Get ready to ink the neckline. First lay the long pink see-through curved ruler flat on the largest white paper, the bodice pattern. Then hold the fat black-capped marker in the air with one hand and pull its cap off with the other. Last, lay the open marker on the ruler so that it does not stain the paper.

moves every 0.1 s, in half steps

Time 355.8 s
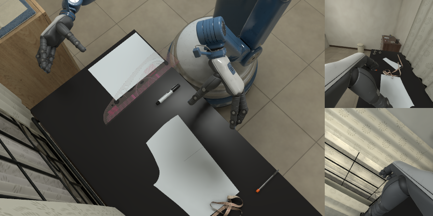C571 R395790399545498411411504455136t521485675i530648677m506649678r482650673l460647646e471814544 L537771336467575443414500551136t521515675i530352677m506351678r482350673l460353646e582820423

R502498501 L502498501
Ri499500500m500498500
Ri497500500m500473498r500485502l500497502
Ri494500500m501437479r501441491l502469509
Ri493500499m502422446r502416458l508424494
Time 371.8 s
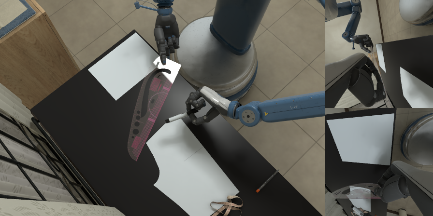C571 R494820411509512401499599512000t522560675i524575678m509564589r486561579l469559572e532819562 L518816350420553472529494404006t525454654i526418657m509436588r485438578l468440571e656706339

R491496460498482499500 L517474456497514498500t504475487i505523487r500500501e512494507
R489496445497474501500 L522462439497520498500t504472485i505525484e515498506
R488496426497466501500 L530452422497526498500t505469483i505528482e515502506
R483496415500464500500 L531452416497526498500
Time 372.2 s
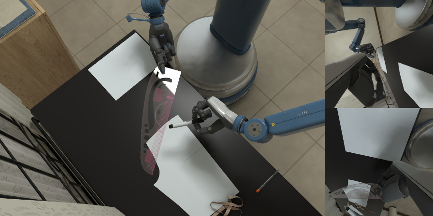C571 R493820398528511405497599511000t522560675i524575678m509564589r486561579l469559572e515823550 L523808337417553485513492401005t525453654i526418656m509436588r485438580l469440572e660705342

R482496413500462500500e437506437 L527456423497524498500e495506497
R484494414497462501500e402484398 L522460436497522498500e488508493
R485494412500462500500e393480395 L523468446497518498500e486510492
R483496411500462500500 L512480468498510499500
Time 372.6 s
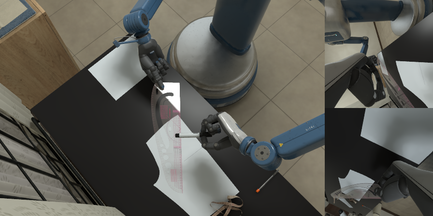C571 R491820379552511416495599509000t522560675i523575678m509564589r486561579l469559572e495821528 L529801323416554497497490401005t524453654i526418656m509436588r485438580l469440572e659706341

R488496407497466501500e418466387
R489500408499476502500e407458406 L498494503
R492508416502488504500e397450427 Lt505473485i505524486r500500499l500500499
R493526440504496505500e408452455 Lt504477488i504520489m500499497r500499497l500499498
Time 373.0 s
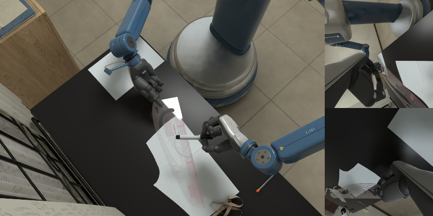C571 R490820362567510426493599508000t522560675i524575678m509564589r486561579l469559572e476812509 L529800322416555498495490401005t524453654i526418656m509436588r485438580l469440572e659706341

R495540465506500506500e426462475 Lt503481491i503517492
R496544486506502506500e445472491 Lt502485493i502513494m500499498
R498536499504502505500e472486497 Li502512494m500500501l501500501
R500522504502502504500 Lr500500501l501501501
